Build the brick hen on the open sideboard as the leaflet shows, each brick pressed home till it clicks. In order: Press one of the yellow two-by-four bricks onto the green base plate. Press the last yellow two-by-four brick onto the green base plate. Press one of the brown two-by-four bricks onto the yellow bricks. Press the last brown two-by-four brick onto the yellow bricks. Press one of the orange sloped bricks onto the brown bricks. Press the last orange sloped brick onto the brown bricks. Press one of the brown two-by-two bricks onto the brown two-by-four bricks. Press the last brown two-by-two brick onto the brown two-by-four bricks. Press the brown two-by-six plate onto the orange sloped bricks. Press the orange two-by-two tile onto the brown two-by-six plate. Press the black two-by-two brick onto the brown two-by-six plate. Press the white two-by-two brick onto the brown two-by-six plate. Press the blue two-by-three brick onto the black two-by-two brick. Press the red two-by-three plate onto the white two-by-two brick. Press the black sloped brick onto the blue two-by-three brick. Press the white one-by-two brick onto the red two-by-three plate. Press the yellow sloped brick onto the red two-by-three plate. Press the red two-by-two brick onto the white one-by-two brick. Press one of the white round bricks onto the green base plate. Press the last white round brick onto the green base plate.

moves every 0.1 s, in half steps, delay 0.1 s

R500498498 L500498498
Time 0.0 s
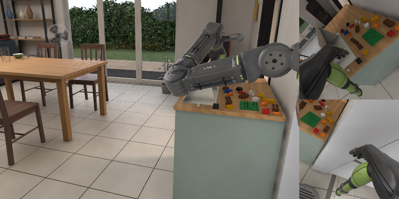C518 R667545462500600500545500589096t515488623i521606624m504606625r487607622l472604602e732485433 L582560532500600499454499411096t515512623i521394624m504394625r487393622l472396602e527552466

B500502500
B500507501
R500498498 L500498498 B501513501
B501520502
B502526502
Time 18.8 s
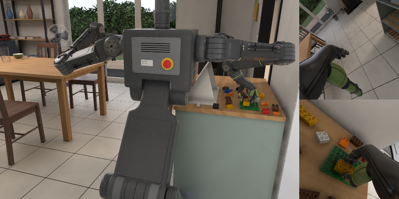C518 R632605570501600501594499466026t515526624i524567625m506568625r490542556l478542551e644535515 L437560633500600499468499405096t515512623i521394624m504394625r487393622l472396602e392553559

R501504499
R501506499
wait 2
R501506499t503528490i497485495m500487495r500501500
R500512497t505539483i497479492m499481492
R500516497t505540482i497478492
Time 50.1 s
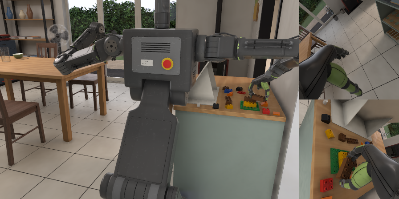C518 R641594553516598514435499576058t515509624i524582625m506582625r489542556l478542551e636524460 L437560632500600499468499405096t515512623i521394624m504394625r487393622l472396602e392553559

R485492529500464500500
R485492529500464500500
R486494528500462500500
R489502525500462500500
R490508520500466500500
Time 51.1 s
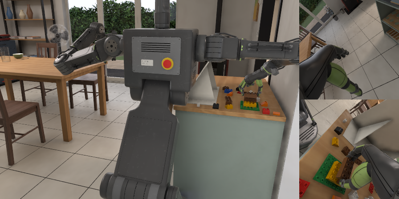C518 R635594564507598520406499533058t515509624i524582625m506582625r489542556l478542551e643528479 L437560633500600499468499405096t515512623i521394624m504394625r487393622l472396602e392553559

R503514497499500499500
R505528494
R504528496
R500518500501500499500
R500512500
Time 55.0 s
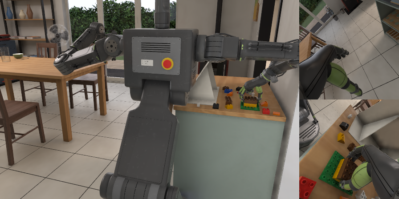C518 R635603564508598520406500533062t514506624i523582625m505582625r490543556l478542551e644530481 L437560633500600499468499405096t515512623i521394624m504394625r487393622l472396602e392553559

R500482500t501493500i500510500m501511500r501497504l500499503
R500470500t501497500i501506500m501506500r500498506l500499504
R500462500t501502500l500499502
R499464499r500500503l501498504
R499476499r500500502
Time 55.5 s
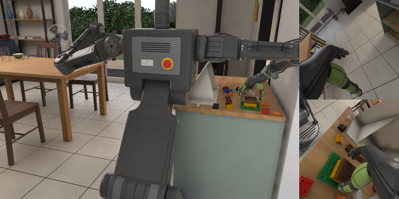C518 R636597564508598520406501533079t514499624i524593625m506593625r490540562l478541555e643529479 L437560633500600499468499405096t515512623i521394624m504394625r487393622l472396602e392553559

Rr500500502l501499504
Rr500500502l500500502
Rr500500502
hold
Rt500499500i499502500m500494500r500500501
Rt500495500i496506500m499475492
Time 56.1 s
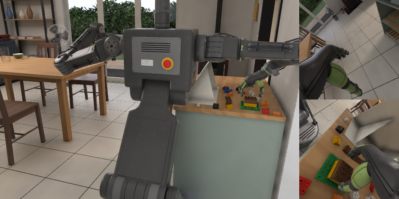C518 R635595564508598520406501533077t515501624i524593625m506593625r490540565l478539559e643529479 L437560633500600499468499405096t515512623i521394624m504394625r487393622l472396602e392553559

Rt500490500i493510499m499459474l501500500
Rt500489499i493510498m500459459
Rt500492499m501475459
Rm500491475
Ri499501500m501498490
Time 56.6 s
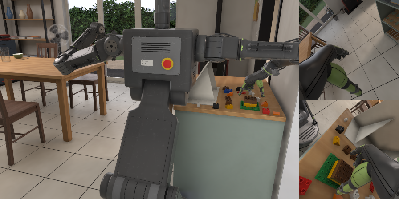C518 R635595564508598520406501533071t515488623i516605624m506544581r490540566l479539559e643529479 L437560633500600499468499405096t515512623i521394624m504394625r487393622l472396602e392553559

Rm500500496
hold
R500498503500502500500t500505502i499490502
R505498512499514501500t500512502i499488502
R508498524496528502500t500512501i500488501
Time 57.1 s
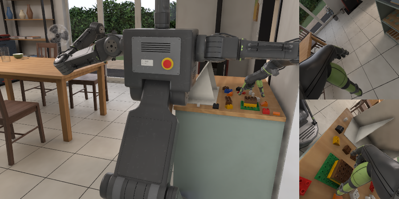C518 R636595565508598520406501535067t515490624i515600625m506544574r490540566l479539559e643529479 L437560633500600499468499405096t515512623i521394624m504394625r487393622l472396602e392553559

R510500528495536503500t500512500i500489500
R510498528496538502500i500490500
R510498528496536502500i500489500
R510498528497536503500t500503498i500496500
R514498526497536503500t500509500i500496500
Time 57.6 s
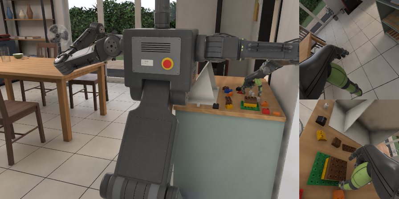C518 R638595572511599512423500564044t515504625i515583626m506544574r490540566l479539559e644529481 L437560633500600499468499405096t515512623i521394624m504394625r487393622l472396602e392553559

R516498525497536503500t500505500i500496499
R517498523497536503500t501517499i502481497m500500498r500500498l500500498
R520498520497534503500t500503500i500498500m500499500r500500501l500500501
R523498513499536504500t500503500r500500501l500500501
R527498505499536504500m500500501r500500501l500500501
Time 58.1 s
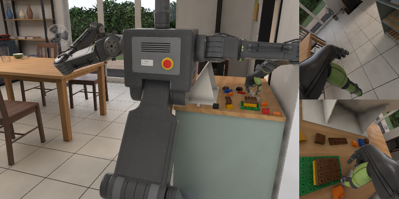C518 R643595578510599506448500586026t515517624i516573625m506543573r490540565l479539559e644530483 L437560633500600499468499405096t515512623i521394624m504394625r487393622l472396602e392553559

R530498497498536506500
R529498491499536504500
R528500487499536504500
R525500484499536504500
R525498484499536504500
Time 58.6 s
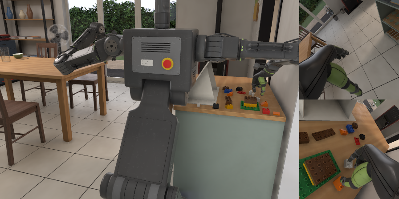C518 R651595576506600501480500598031t515515624i515579625m506544574r490540566l479539560e644529481 L437560633500600499468499405096t515512623i521394624m504394625r487393622l472396602e392553559

R523500483499536504500
R523500483500536506500
R523502483500536506500
R520508486500536506500
R515512489500534503500
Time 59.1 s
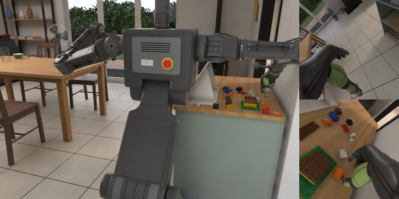C518 R657595572501600500514500599031t515515624i515579625m506544574r490540566l479539560e643528476 L437560633500600499468499405096t515512623i521394624m504394625r487393622l472396602e392553559

R508510494501520501500
hold
hold
hold
R499522499497500500500
R497544497
